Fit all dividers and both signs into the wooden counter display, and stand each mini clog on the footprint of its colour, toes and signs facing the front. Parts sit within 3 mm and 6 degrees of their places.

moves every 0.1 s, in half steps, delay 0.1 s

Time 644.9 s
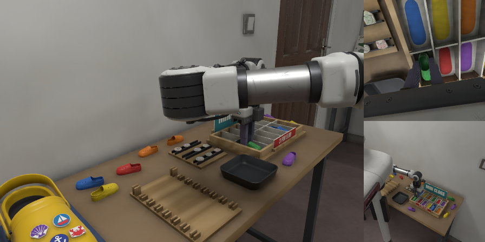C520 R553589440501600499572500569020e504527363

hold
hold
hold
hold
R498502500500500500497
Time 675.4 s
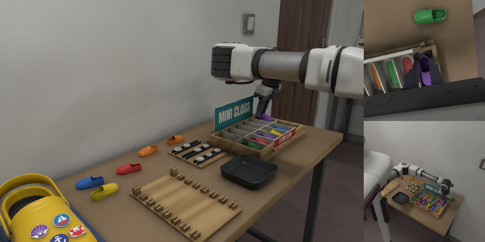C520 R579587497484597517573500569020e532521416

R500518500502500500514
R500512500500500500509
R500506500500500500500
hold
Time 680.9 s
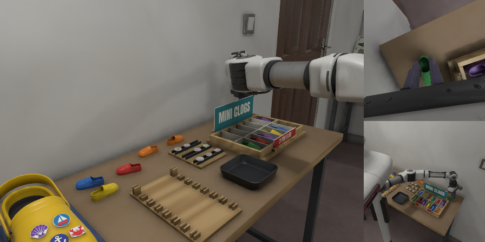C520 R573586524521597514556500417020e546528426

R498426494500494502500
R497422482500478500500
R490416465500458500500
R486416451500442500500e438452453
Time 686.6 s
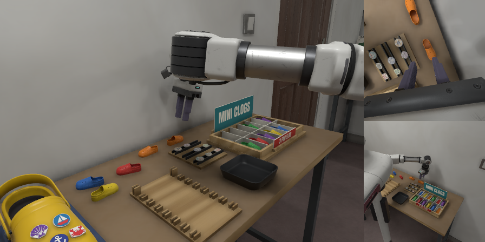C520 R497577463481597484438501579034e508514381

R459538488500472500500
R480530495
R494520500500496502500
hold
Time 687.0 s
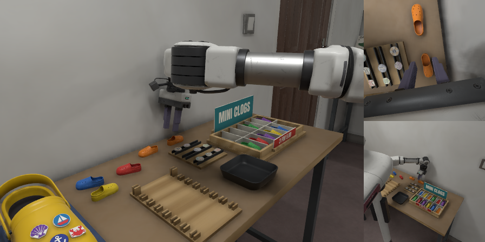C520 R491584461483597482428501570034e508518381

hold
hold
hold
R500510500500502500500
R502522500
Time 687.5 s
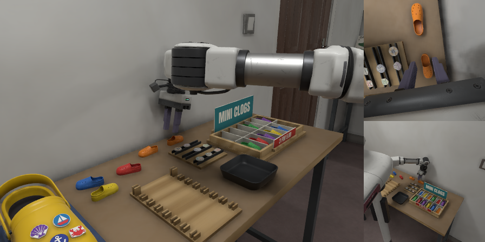C520 R492584461483597482429500570034e508518381

R502534498
R500536500500502500500
R500530500
R500522500500500498466
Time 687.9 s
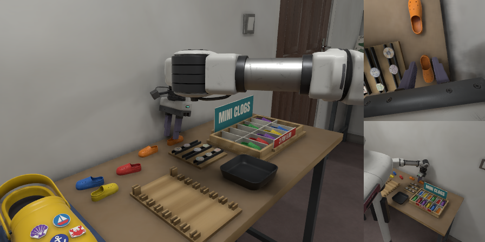C520 R492591461483597482429501571034e509522381

R500512500
R500504500500500500500e500496498
Re500494500
hold
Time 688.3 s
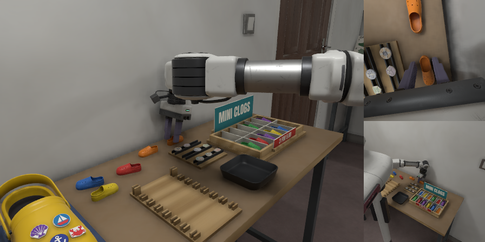C520 R492593461483597482429501571022e509523381

hold
R500498500
R500488500
R500474500
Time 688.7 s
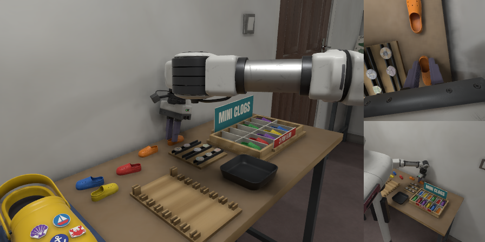C520 R492592461483597482429501571020e509522381

R500456500
R500442500e500466498
R504436500500504500500
R512434503500510500500
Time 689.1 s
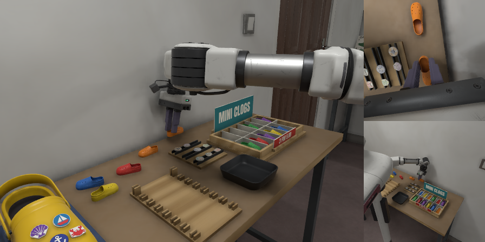C520 R492581461483597482430501571020e508516381

R536434508500526500500
R559434513500544500500
R575434514500556500500e502456496
R581436516500562500500e504454498
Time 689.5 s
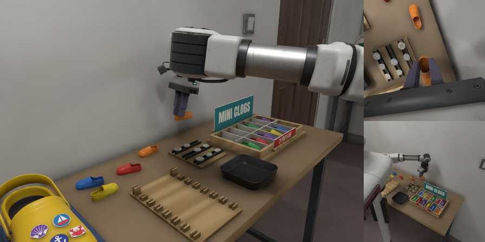C520 R503567463479597488453500588020e509509379

R591446519500568500500
R599462521498574500500
R603480523498578500500
R605492523500580498500e507496516
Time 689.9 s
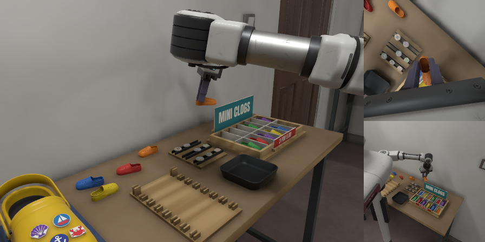C520 R523558467475597500504501600020e510504380

R607498523500580498500e507498516
R607502521500578500500e509502522
R595516519500568500500e507510522
R577532516500556498500
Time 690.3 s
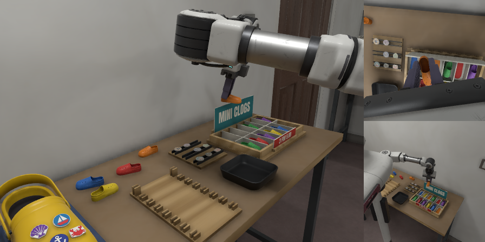C520 R545559472479597514556500583020e511504385

R552558511500538498500
R530582508500522500500
R516584505500512500500e499544510
R510572503500506500500e500532506
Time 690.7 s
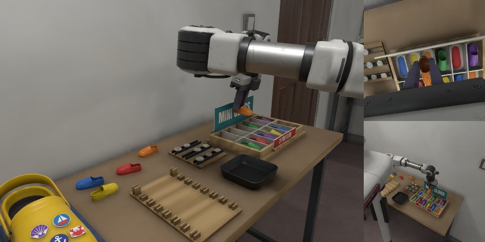C520 R553574473483597517572500570020e512513388

R504550500e498522500
R500530498e498514498
R498514498
R500504500
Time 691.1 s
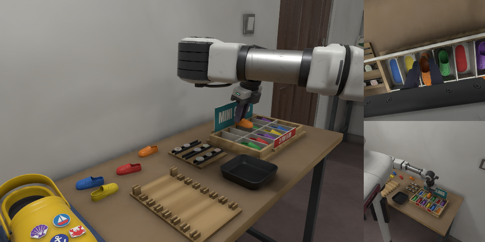C520 R553582473483597517572500569020e512516388

hold
hold
R500510500
R500522500500502498500
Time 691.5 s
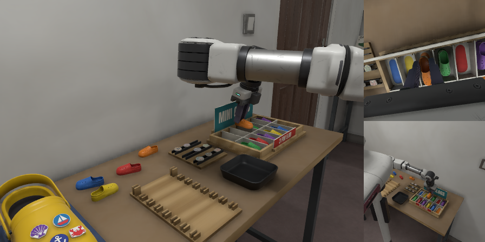C520 R553582473483597517572500569020e512516388

R502528500
R500526502
R500522500
R500520500500500500514
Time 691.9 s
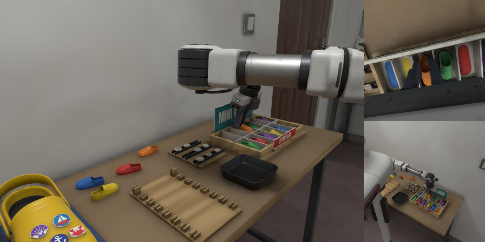C520 R553588474484597518573500568020e511520388

R500512500500500500507
R500506500
hold
hold
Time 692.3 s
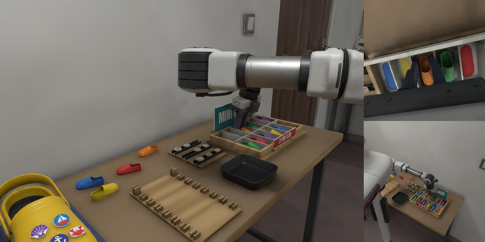C520 R553589473484597517573500568025e512521388

hold
hold
hold
R500502500500500500497
hold
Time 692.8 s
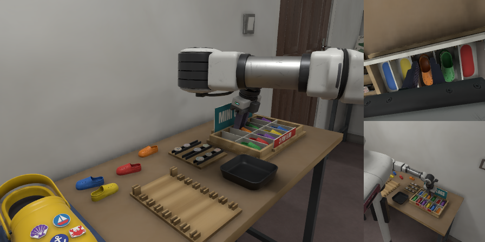C520 R553589473484597517573500568022e512521388

R500492502
R500478500
R498460500e498472496
R496440498500502500500e498460494
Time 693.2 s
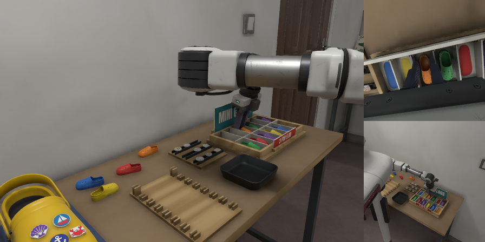C520 R553585473484597518573500568022e511519388

R488422495500508500512e495456484
R478410491498516500500e491460474
R465412488496522498500e488462463
R453430484496528498500e486474457
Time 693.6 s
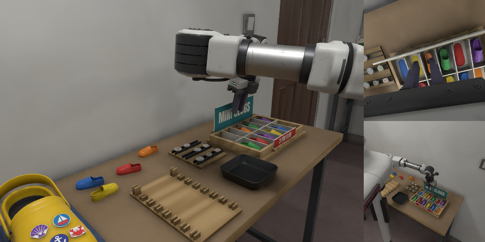C520 R549568472487597518580500561034e510510383

R437456479494538498500e483492449
R419480472492550498500e479504437
R408496467492558496500e481516439
R404502467490560497500e485516445
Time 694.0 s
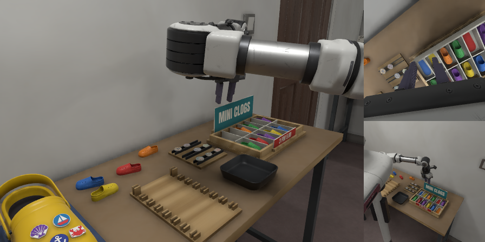C520 R533562466495598517595500531034e506510371

R410506467492558500500e488518453
R419514472492552500500e492514464
R419526472492550502500
R412536467492554502500
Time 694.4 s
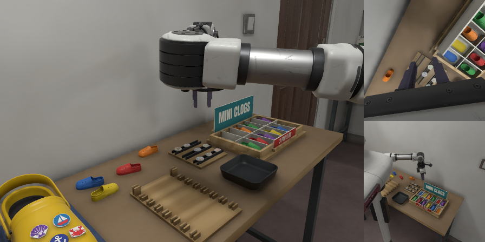C520 R515564460502599512600499492034e504513363

R402544463490560503500
R398544463490562503500
R400544465492562506500e498514492
R400542465492562506500e498512494
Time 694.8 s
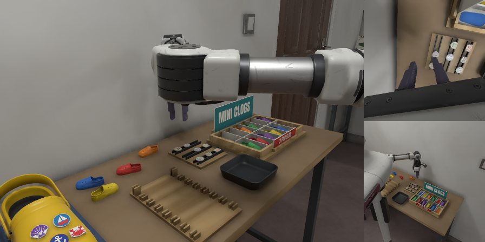C520 R494574453504600504587499450034e503519360

R408540467494556506500e498510500
R425538474496546506500
R449534483498532506500
R474526493498516504500
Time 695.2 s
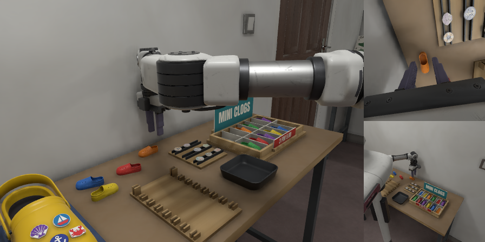C520 R478582447501600500565499424034e503521360

R492518498
hold
R500502500500500500500
hold
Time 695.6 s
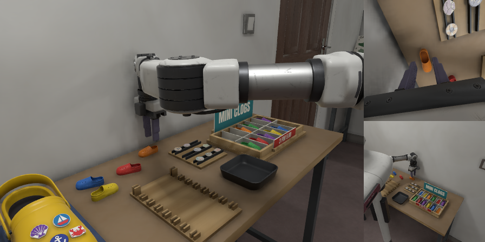C520 R477584447501600500564499423034e503522360

hold
R500512502
R500522502
R500532502
R500534500
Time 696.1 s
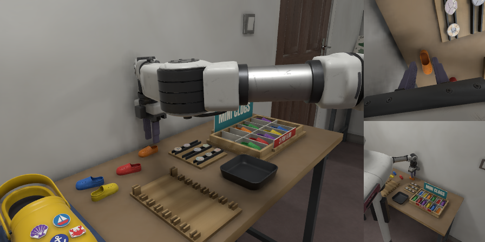C520 R477588447501600500564499423034e504525361

R500532500
R500524500500500500466
R500514500
R500504500e500496498
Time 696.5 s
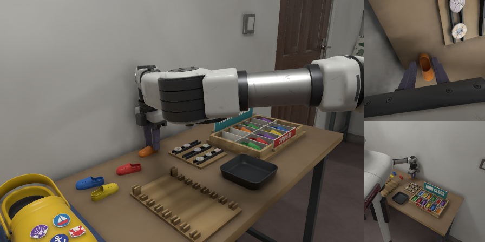C520 R477593447501600500564499423034e504528361

Re500494498
hold
hold
R500498500
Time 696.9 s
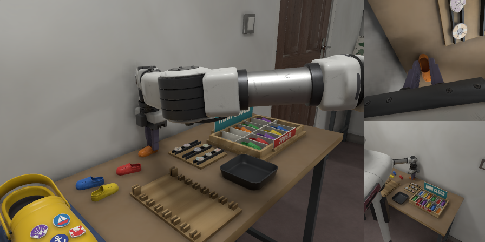C520 R477593447501600500564499423020e504527361

R500488500
R500472500
R500454500
R500442500
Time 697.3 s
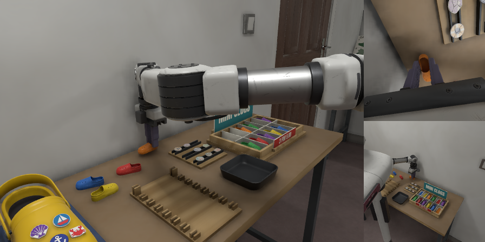C520 R477588447500600500564499423020e504525360

R506438500500498500500e498464498
R514440503500494500500
R541446512500484500500
R569454522500474500500
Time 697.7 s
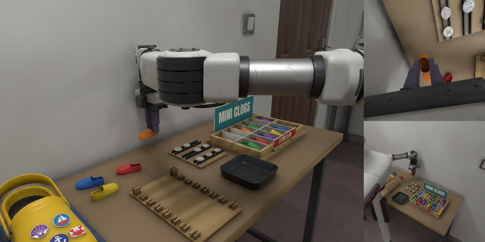C520 R481575448500600500568500427020e503518360

R589458527500466500500e501476510
R597460529500462500500e503474512
R599462529500460498500e505474520
R601464529500460498500e507478526
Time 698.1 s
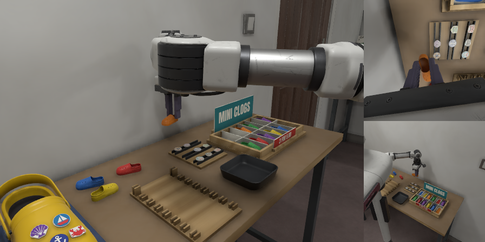C520 R501567454500600500585500447020e504513363

R601462529500460498500e508476532
R601464529500460500500e510476537
R603472529500458500500e512478543
R605480531500458498500e514480545
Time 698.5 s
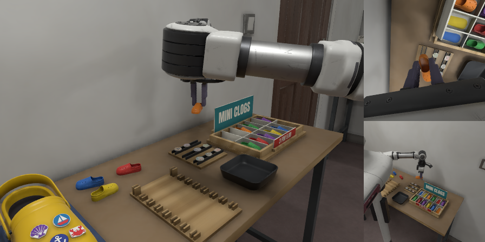C520 R522560460499600500597500474020e506508370

R605490531500458498500
R605498531500458498500
R605508531500458500500
R605518531500458500500e527494563
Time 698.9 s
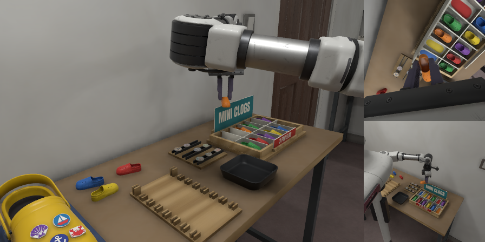C520 R544559466500600500600500504020e510506382

R603526529500458500500e527498559
R601532529500458498500e529504560
R601538529500460498500
R601538529500460500500
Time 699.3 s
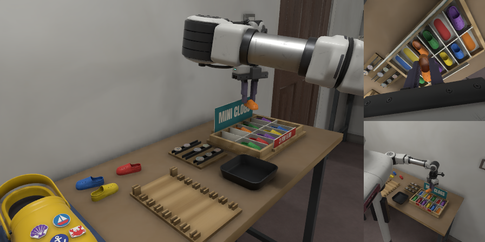C520 R565565472500600499594500534020e517506396

R601538529500460500500
R599536529502460498500e547514564
R591536527502462498500e547512558
R581534522500468500500e547508552
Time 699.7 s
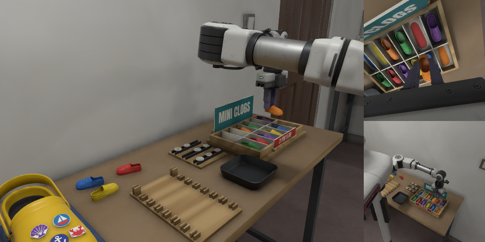C520 R586573478500600499581500559020e526509410

R559532517500476500500e534516538
R538530510502486500500e521516523
R516528505502494498500e509512510
R504524502500498498500e502510502
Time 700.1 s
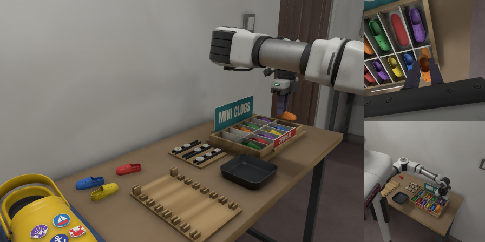C520 R595580481500600500573500568020e532512416

R500514500e500506500
Re500502500
R500500500
hold
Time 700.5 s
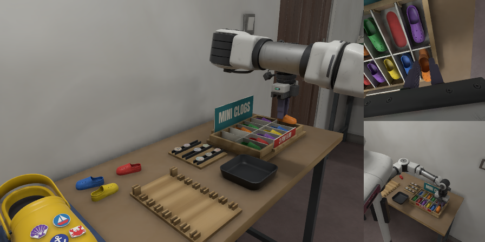C520 R595582481501600499573500569020e532513416

R500502500
R500510498
R498520498500500502500
R498526500
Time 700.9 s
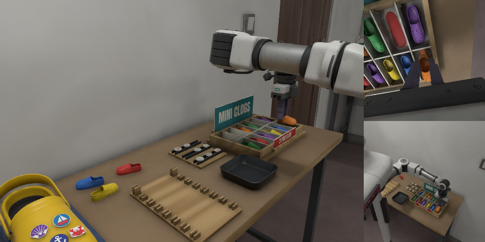C520 R595584480500600499573500569020e532514416

R500526500
R500522500
R500518500500500500514
R500512500500500500508
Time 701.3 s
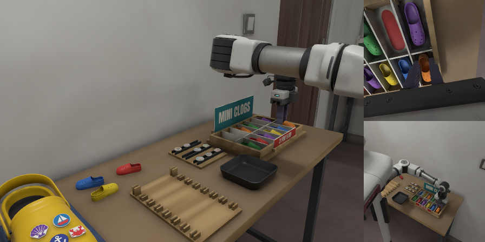C520 R595589480500600499573501569020e532517416

R500506500
R500502500
hold
hold
